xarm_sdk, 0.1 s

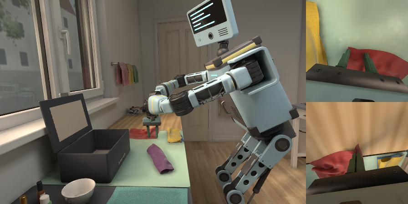R 544 -171 42, -1 13 -99, -100 -9 0, 2. L 550 26 14, 0 0 -100, 100 -4 0, 40. Base. Camera 396 1146 389, 12 -98 -14, -99 -12 -5
right.set_servo_cartesian([543.7, -170.9, 42.3, 179.9, 7.7, -85.0])
right.set_gripper_position(15)
left.set_servo_cartesian([550.1, 25.5, 13.5, 180.0, 0.1, 87.8])
left.set_gripper_position(312)
base.move(0.0, 0.0, 0.0)

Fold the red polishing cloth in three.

right.set_servo_cartesian([544.1, -170.9, 41.7, 179.8, 7.7, -84.9])
right.set_gripper_position(0)
left.set_servo_cartesian([550.0, 26.2, 9.1, 180.2, 0.0, 87.8])
left.set_gripper_position(313)
base.move(0.0, 0.2, 0.0)
